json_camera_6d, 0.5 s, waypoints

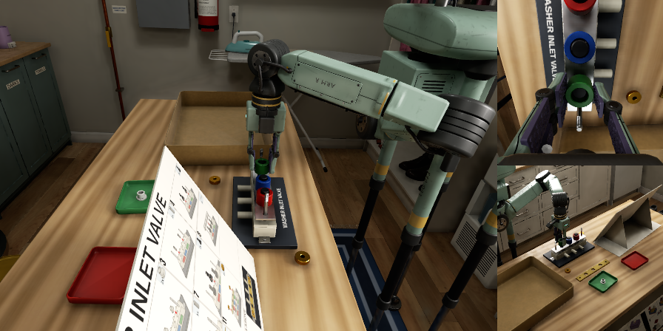R 32 -7 776, -4 85 52, -100 -2 -4, 33. Base. Camera 1383, 4 -85 -52
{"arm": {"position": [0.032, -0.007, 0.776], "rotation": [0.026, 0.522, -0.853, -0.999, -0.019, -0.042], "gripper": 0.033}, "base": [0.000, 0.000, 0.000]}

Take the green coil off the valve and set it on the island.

{"arm": {"position": [0.004, -0.039, 0.759], "rotation": [0.027, 0.522, -0.853, -0.999, -0.020, -0.043], "gripper": 0.028}, "base": [0.000, 0.000, 0.000]}
